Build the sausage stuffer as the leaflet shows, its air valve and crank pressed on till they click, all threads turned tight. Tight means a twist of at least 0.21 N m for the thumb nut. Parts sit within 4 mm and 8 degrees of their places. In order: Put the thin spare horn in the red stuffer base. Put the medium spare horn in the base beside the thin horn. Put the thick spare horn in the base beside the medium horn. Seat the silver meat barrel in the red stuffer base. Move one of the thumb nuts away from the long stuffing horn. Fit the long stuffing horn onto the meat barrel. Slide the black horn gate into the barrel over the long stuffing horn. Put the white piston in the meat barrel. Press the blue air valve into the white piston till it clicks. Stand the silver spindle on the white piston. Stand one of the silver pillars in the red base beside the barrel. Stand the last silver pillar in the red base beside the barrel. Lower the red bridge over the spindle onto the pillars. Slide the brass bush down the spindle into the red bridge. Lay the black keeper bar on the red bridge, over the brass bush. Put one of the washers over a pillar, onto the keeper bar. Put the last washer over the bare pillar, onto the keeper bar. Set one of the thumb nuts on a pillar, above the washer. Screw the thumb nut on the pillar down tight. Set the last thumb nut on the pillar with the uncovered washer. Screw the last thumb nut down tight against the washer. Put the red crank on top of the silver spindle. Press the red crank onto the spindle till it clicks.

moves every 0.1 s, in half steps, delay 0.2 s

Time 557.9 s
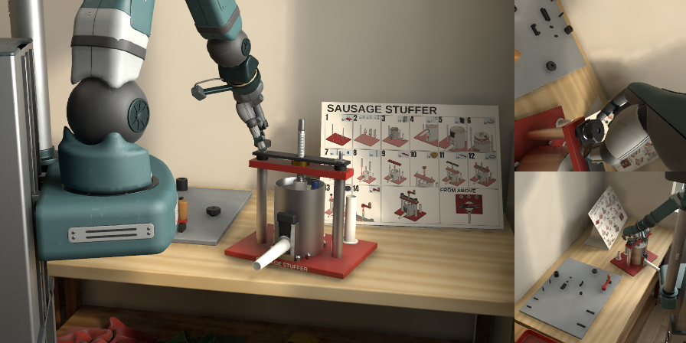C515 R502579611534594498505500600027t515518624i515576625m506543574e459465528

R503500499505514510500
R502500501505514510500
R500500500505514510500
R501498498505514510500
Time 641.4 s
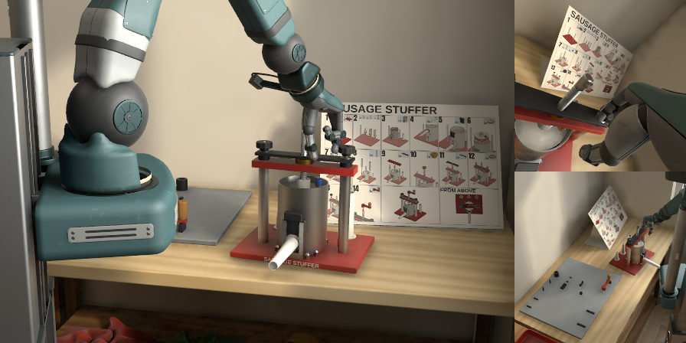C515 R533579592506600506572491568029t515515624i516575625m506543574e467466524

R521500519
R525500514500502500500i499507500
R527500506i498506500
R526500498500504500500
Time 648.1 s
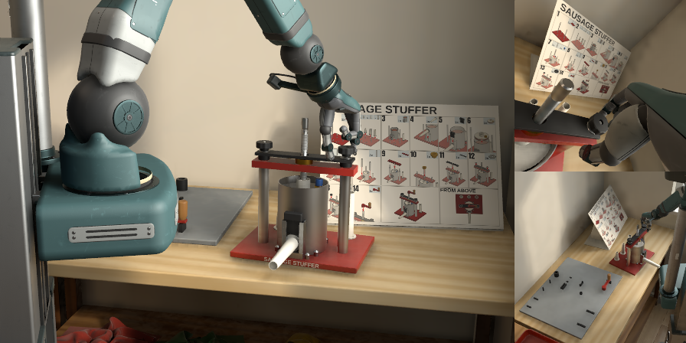C515 R541580596506600506574491567032t515515624i515581625m506543574e472468528

R499498470i500493500
R492500472500504500500
R486500477i500492499
R481500481
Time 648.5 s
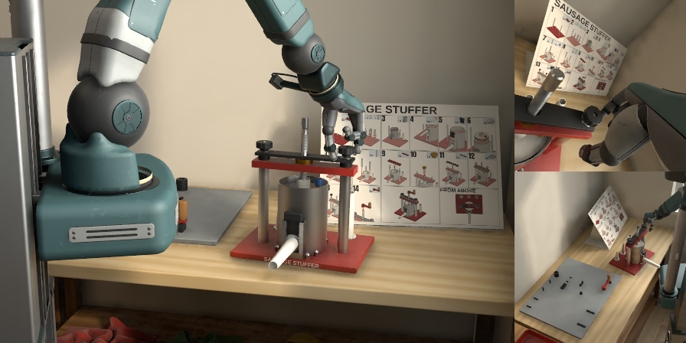C515 R542579592507600506576491565032t515515624i515581626m506543574e471467526

R478500485
R475500492500498500500i501497500
R475500501500496500500i501501500
R477500507500494500500i500504500
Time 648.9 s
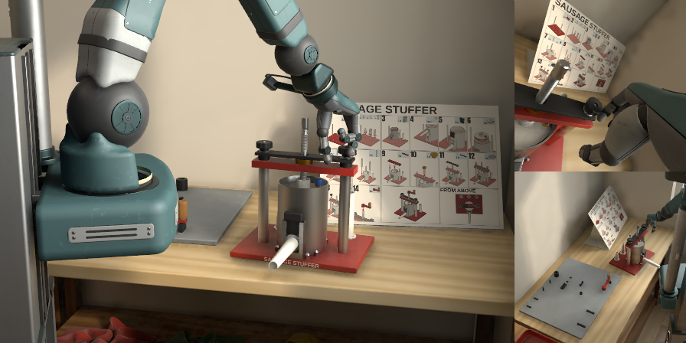C515 R539579587507600506577491564029t515515624i515574625m506543574e469466524

R479500512500494500500
R484500518500494500500i500504501
R488500524500494500500i500504501
R496502528i500505501
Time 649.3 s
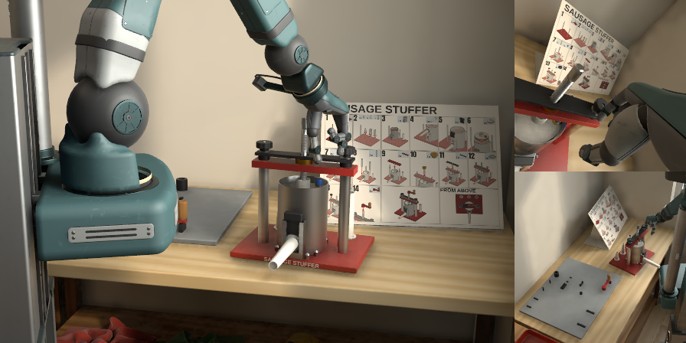C515 R534579588507600506574491566029t515515624i515575625m506543574e467465523

R501502530499496502500
R508502528i500506500
R515500526500498500500i500507500
R521500519
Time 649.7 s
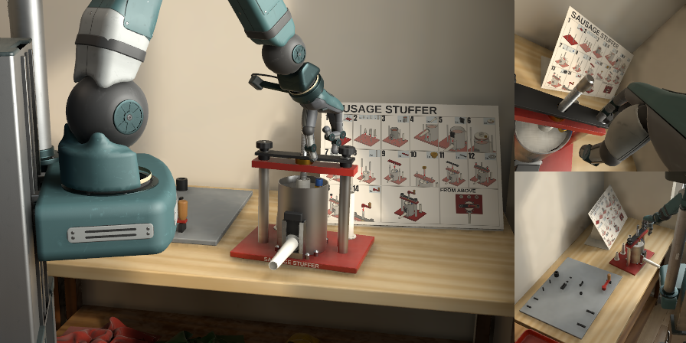C515 R533579593506600506572491569029t515515624i515575625m506543574e467466525

R523500513500502500500i499507500
R525500506
R525500499500504500500i499502500
R523500493500504500500i499499500
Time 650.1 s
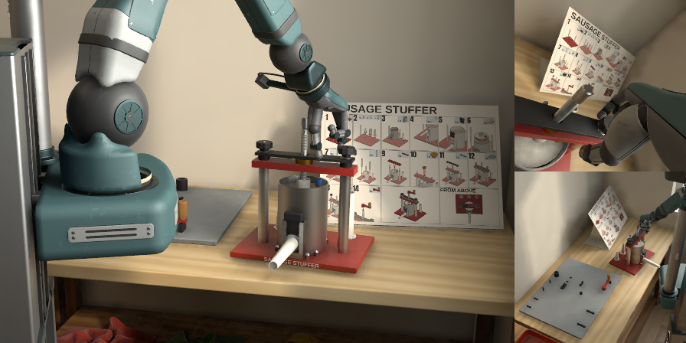C515 R536579597506600506572491569032t515515624i516581625m506543574e470467528

R521500486500506500500i500496500
R517500480500506500500i500496500
R512500476500506500500i501496500
R504500474i500495500
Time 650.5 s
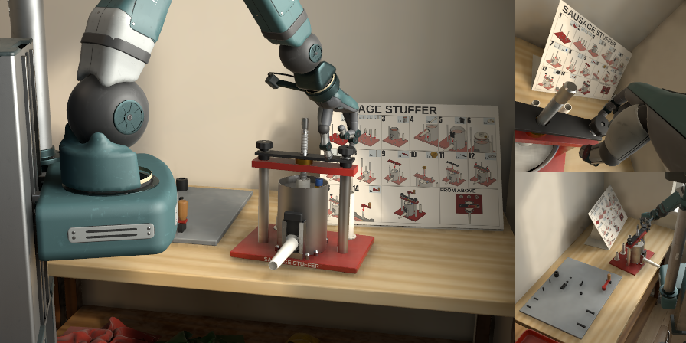C515 R541580596506600506574492567033t515515624i515582625m506543574e472468528

R498500472500504500500
R492500472i500494500
R487500475500502500500i501493499
R481500481
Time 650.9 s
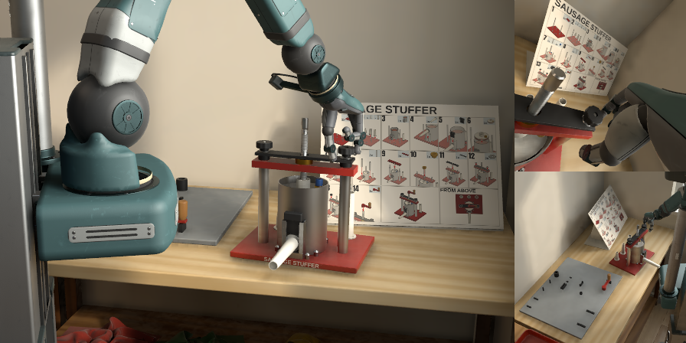C515 R542580592506600506576491564033t515515624i515582626m506543574e471467527

R479500487i501495499
R476500495500498500500i501498500
R477500501500496500500
R477500507500494500500i500501501
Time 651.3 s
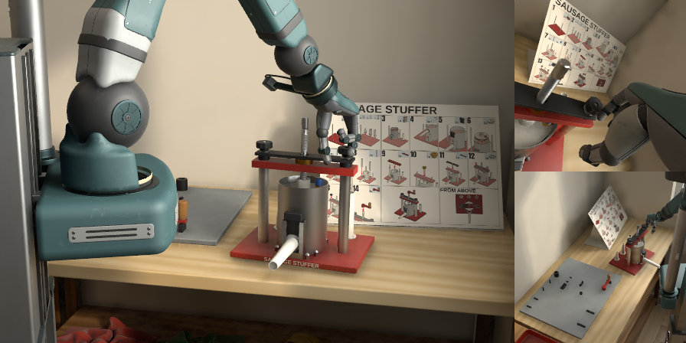C515 R539580587506600506577491564030t515515624i515576625m506543574e469466524

R479500514500494500500i500502501
R483502520500494500500i500503501
R488502524500494500500
R496502528500494500500i500504500
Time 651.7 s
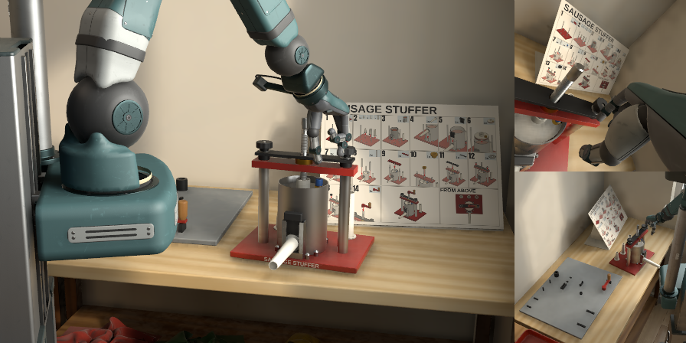C515 R535580588507600506575491566029t515515624i515575625m506543574e467465523

R501500530i500505500
R508500528500496500500i500506500
R514500523i499508500
R519500519500500500500
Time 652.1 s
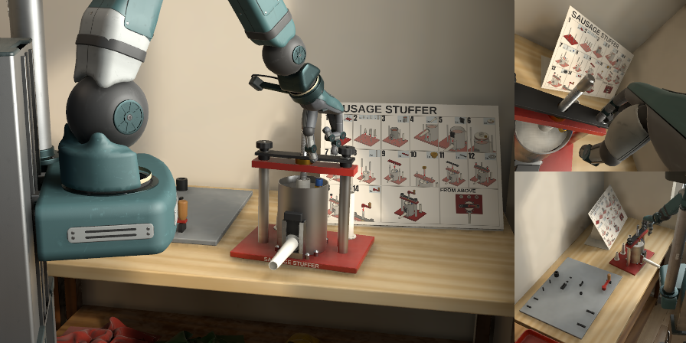C515 R533580593506600506572491569028t515515624i516574625m506543574e467466525

R523500513i499507500
R527500506500504500500i499506500
R527500500
R523500493500506500500i499501500
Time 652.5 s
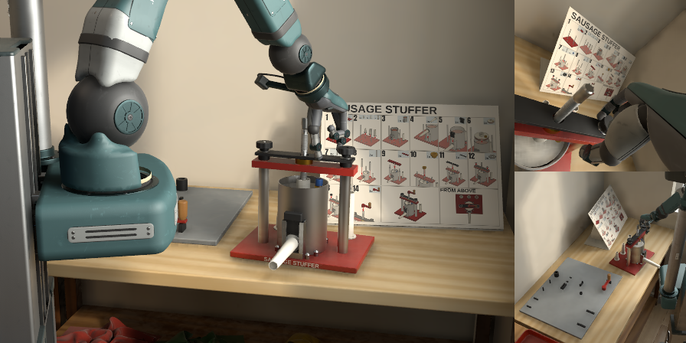C515 R535580597507600506571491569030t515515624i516578625m506543574e470467528

R519500487i500497500
R512500489500504500500i500496500
Ri500495500
Ri500495500
